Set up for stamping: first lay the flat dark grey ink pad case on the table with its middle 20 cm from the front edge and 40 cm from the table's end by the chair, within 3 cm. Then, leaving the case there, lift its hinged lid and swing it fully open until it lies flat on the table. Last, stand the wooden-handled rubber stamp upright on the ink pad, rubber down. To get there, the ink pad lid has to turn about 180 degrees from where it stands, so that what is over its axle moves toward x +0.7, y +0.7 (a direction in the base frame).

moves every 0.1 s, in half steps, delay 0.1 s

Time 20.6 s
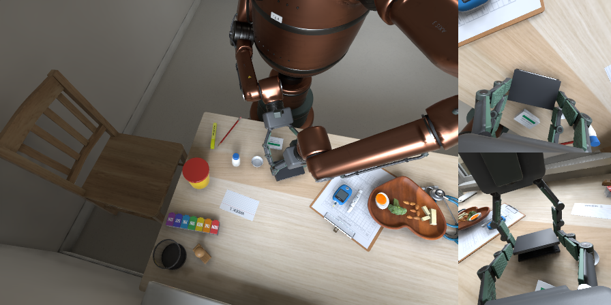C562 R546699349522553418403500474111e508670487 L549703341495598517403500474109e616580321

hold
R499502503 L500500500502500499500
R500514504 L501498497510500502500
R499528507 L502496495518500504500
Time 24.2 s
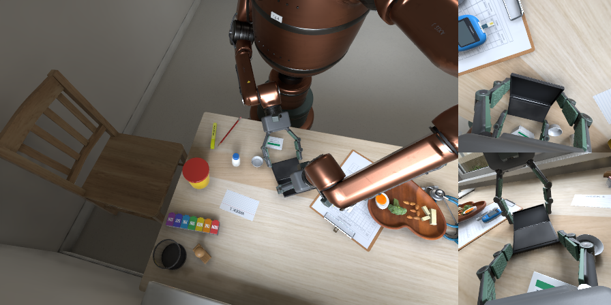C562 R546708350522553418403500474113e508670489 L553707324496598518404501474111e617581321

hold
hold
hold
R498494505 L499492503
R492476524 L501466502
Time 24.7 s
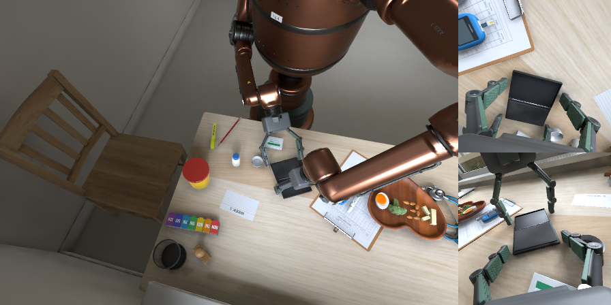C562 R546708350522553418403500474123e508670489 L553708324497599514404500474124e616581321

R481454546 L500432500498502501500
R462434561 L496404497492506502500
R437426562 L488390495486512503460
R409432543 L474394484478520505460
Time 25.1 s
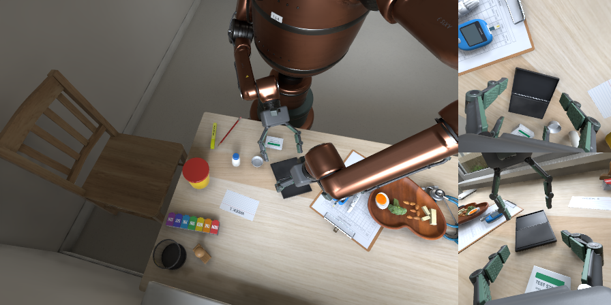C562 R544703355522553418403500474123e506671494 L553700324496599513403499475124e619575322

R386442519 L458404472472526508460
R369450500500502500500 L440426459468530508461
R365456491500504500500 L424446449466532509500
R363458488500512500500 L412468444463532508500
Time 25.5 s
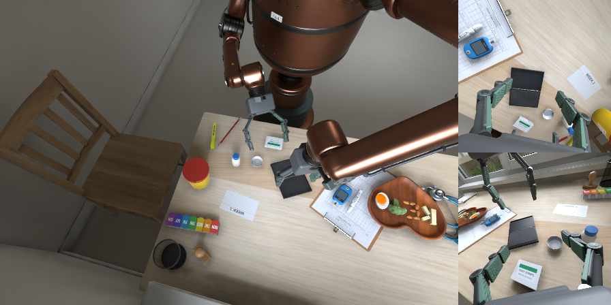C562 R528693360521553418403500475123e494669499 L548684321493600500401493487102e622567324

R364460485502518499500 L408484440463532508500
R364460485503522501500 L405492439464532510500
R364460485503524501500 L404496437464532510500
R362460486503526501500 L405496439464532510500e449526484
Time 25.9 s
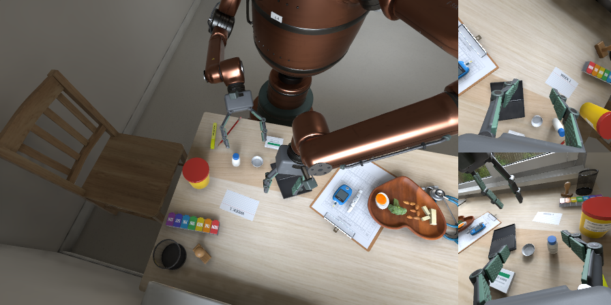C562 R506686358515554417402501482123e484664499 L533681311487598482401488507080e615570321

R362460486503526501500 L403498440464532510500e444528484
R362460486504526500500 L403496440463532510500e443524485
R366460486505524502500 L403496440463532510500e447526489
R376464488504524503500 L405498439463532510500
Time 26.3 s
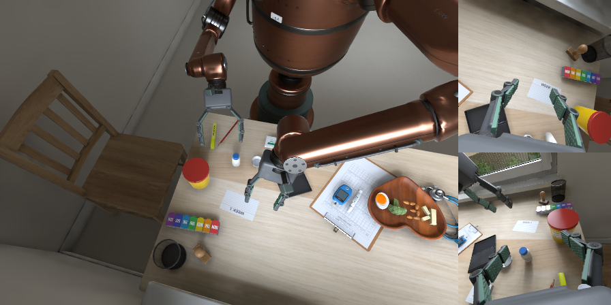C562 R484680356504556417400501496123e478661497 L518680302478592467405486527080e607574319

R391470489503520501500 L405498439464534510500
R425478494501516502500 L405498439464534510500
L405496439464532510500
R487494500500504500500 L406496441464532510500
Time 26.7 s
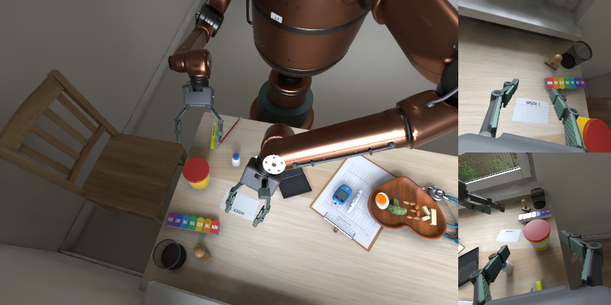C562 R466675354494557418400500507123e473656494 L503680292466583455412489546080e599579317

L407498442464532510500e453532497
L411498445464530510500
L420498449468528508500
L446498465478520505500
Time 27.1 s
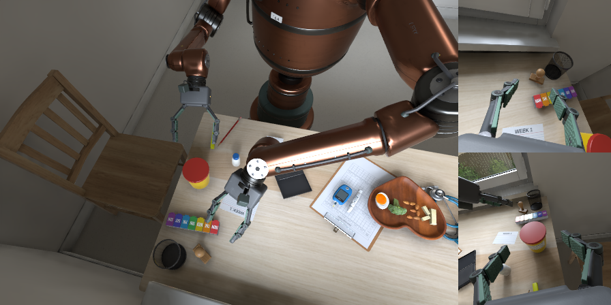C562 R464674354493557418400500509123e473656493 L487680282453571447422495563080e591584317

hold
L490500494495504503500
hold
hold
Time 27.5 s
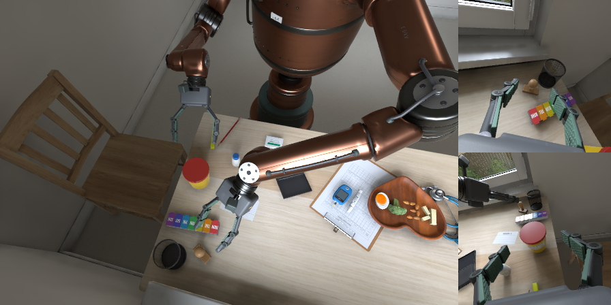C562 R464674354493557418400500509123e473656493 L480679278447565445428500569080e588587317

R500500500
L503500501
L497514495
L486538482
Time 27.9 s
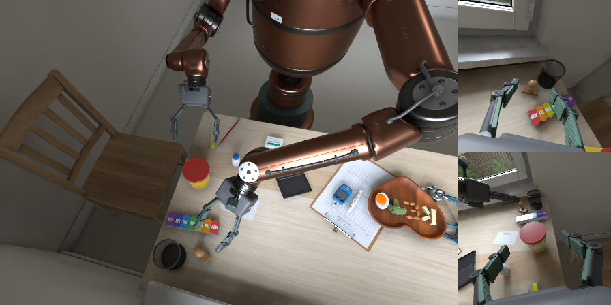C562 R464674354493557418400500509123e473656493 L480679278447564445428500569080e588588317

L475560470500500500470
L466572461e444548509
L464568460
L465556464
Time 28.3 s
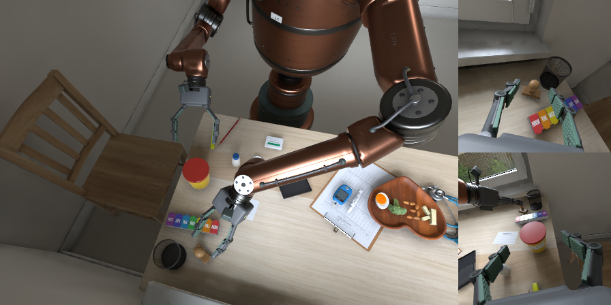C562 R464674354493557418400500509123e473656493 L477687274447564445428500569073e583593318

L472538472
hold
hold
hold
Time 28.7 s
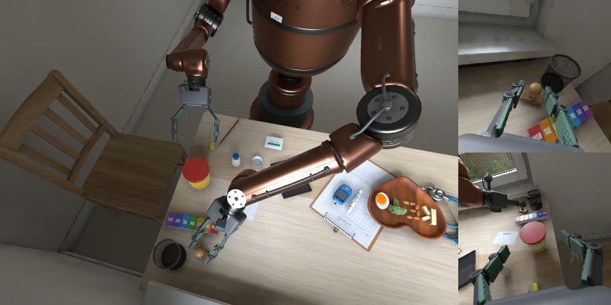C562 R464674354493557418400500509123e473656493 L472695268447564445428500569050e575599319

L500498500500500500470
hold
hold
hold
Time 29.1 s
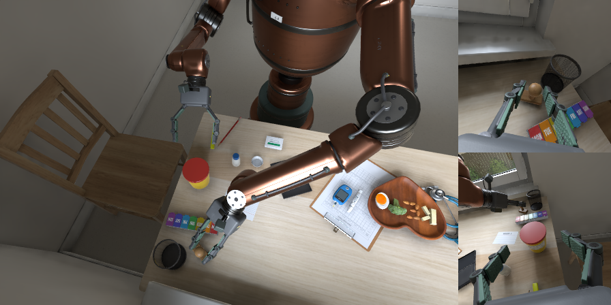C562 R464674354493557418400500509123e473656493 L472695268447564445428500569043e575599320

hold
hold
hold
hold
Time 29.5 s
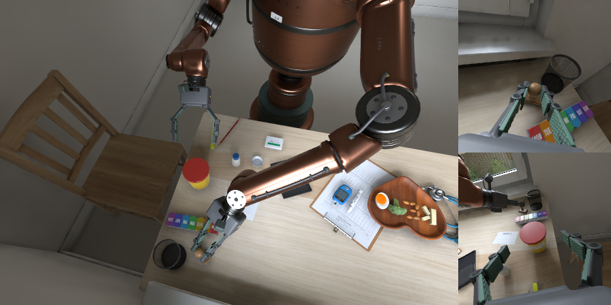C562 R464674354493557418400500509123e473656493 L472695268447564445428500569029e575599320

L500492500
L500476500
L501458502
L505442504
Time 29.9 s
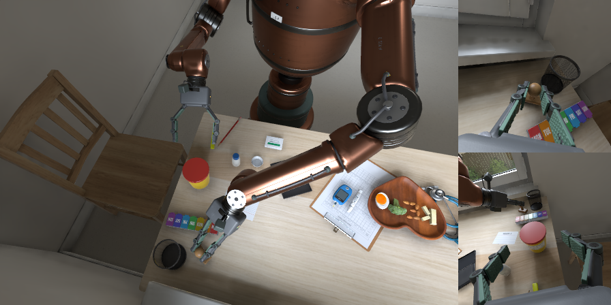C562 R464674354493557418400500509123e473656493 L472693268447564445428500569029e575598319

L510434511
L517432516e533450490
L516442519
hold
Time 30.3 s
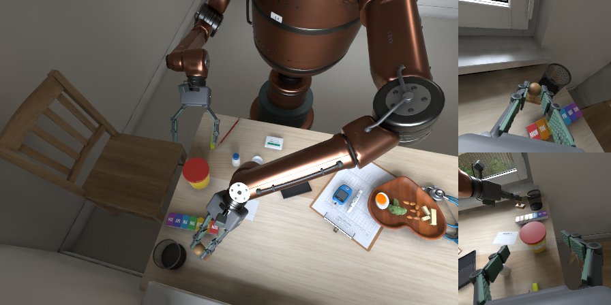C562 R464674354493557418400500509123e473656493 L473685269447564445428500569029e579592318

hold
L501494502
hold
hold
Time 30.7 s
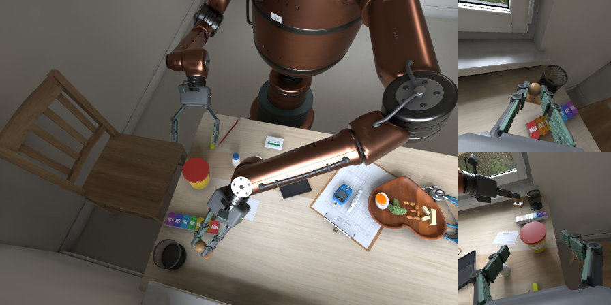C562 R464674354493557418400500509123e473656493 L475680271447564445428500569029e582588317

L525498526500490500500
L551500550500478500500
L576500578500468500500
L593498592498460501500e536504499
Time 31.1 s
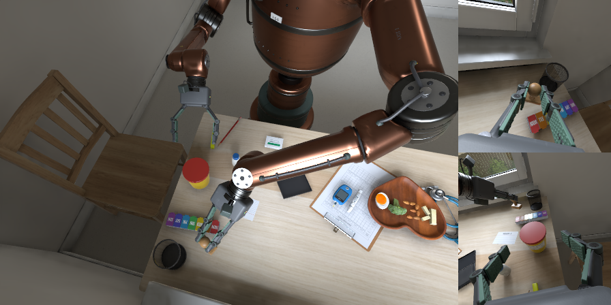C562 R464674354493557418400500509123e473656493 L479680275451565442424500565029e584589317

L601496599498456501500e525504500
L606496605500454500500
L610498607499452498500
L611498609499452498500
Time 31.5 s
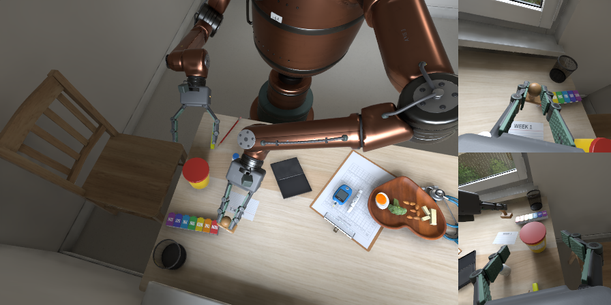C562 R464674354493557418400500509123e473656493 L493680289463564433412499548029e589589317

L611500609499452498500e488532504
L611500609499452498500e482536505
L611500609499450498500e476542506
L612500611499450498500e472548508
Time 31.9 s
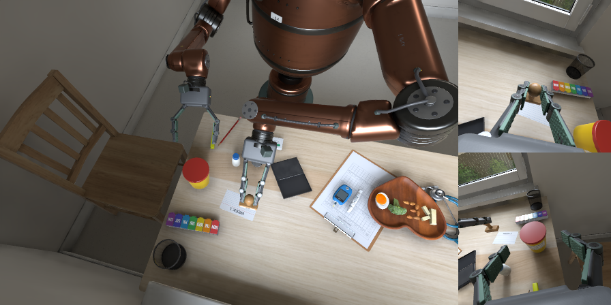C562 R464674354493557418400500509123e473656493 L510680306481564426403499525029e589594318

L610500612499450498500e452536507
L610500612499452498500e438524507
L606502609499452498500e424512506
L602506605501456497500e410498509
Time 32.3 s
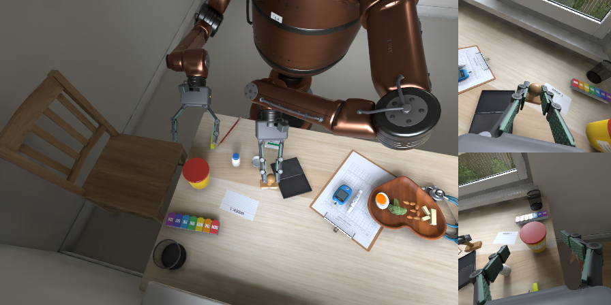C562 R464674354493557418400500509123e473656493 L530680326503564424400499495029e584599319

L594518593499466498500e409498511
L581528577e420504515
L560542559e443522516
L541552540e465536516
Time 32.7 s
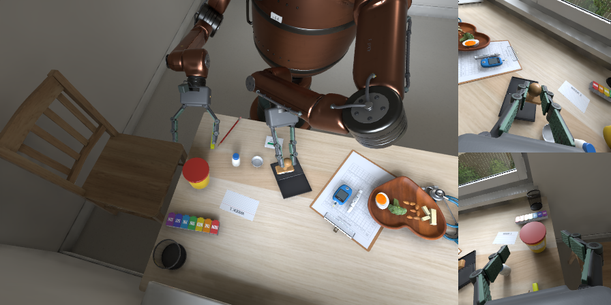C562 R464674354493557418400500509123e473656493 L544683340516564425402499479029e571600320

L523554522
L510546511502498499500
L504530503
L501514502502500499536
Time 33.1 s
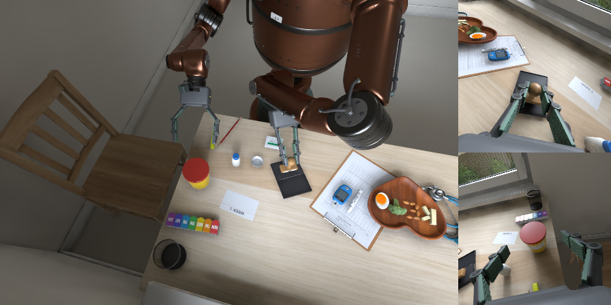C562 R464674354493557418400500509123e473656493 L548690344517564425403500478029e566606323

hold
hold
L500500500500500500500
hold
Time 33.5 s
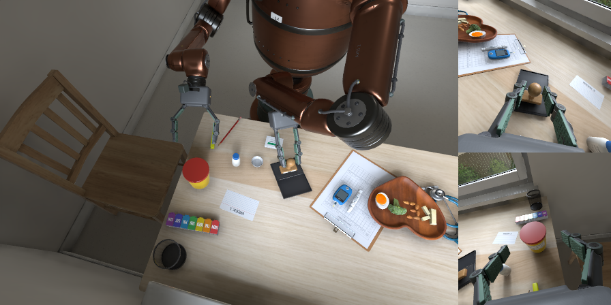C562 R464674354493557418400500509123e473656493 L548692344517564426403500477047e566606323

hold
hold
hold
L501496502
L501478502
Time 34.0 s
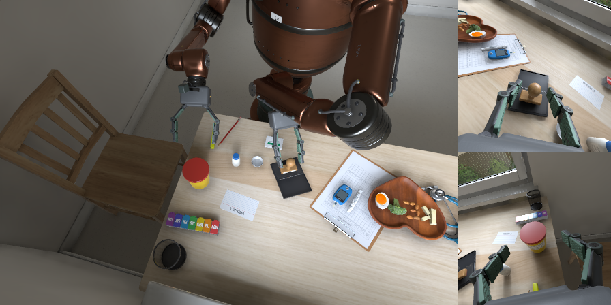C562 R464674354493557418400500509123e473656493 L548692344517564425403500477065e566606323

L500452500e495464491
L500426500e485436488
L500406500e477414487
L500392500e477400490
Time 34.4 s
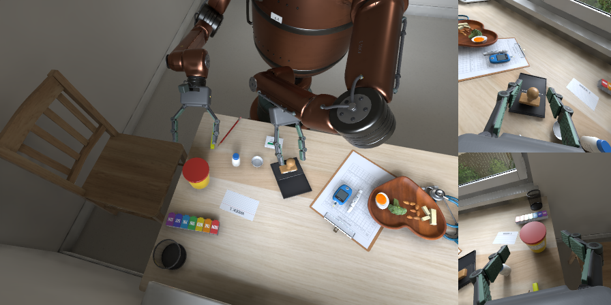C562 R464674354493557418400500509123e473656493 L548687344517565426403500478065e566602322

L500386500e480394492
L500390500e486396494
L500404500e490410498
L500434500
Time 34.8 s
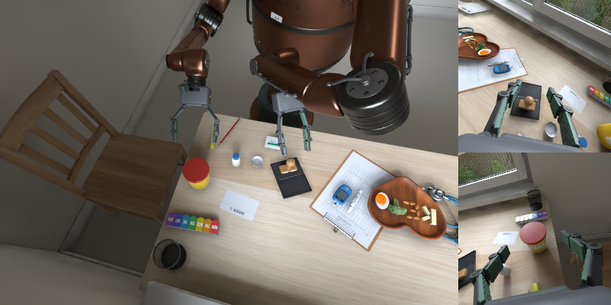C562 R464674354493557418400500509123e473656493 L548667344517565426402500478065e563586320

hold
hold
hold
hold
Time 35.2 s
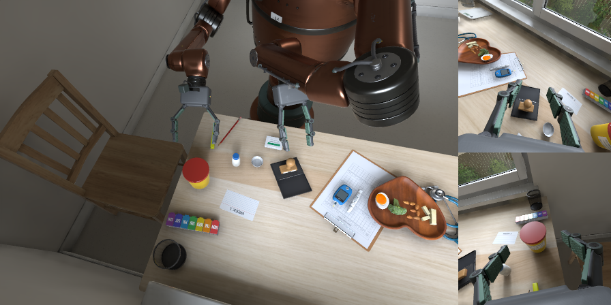C562 R464674354493557418400500509123e473656493 L548661344517565426403500477065e562578320

hold
hold
hold
hold
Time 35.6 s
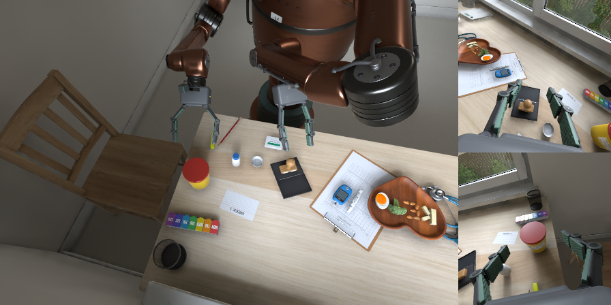C562 R464674354493557418400500509123e473656493 L548661344517564425403500477065e562578320

hold
hold
hold
hold
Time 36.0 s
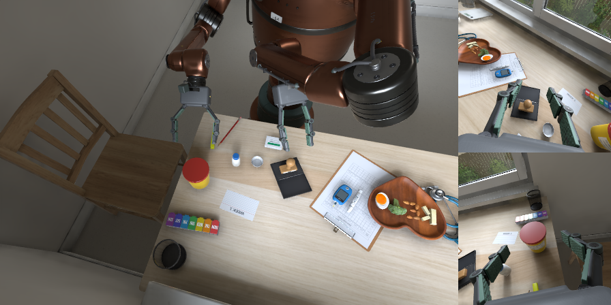C562 R464674354493557418400500509123e473656493 L548661343517564425403500477065e562578320

done
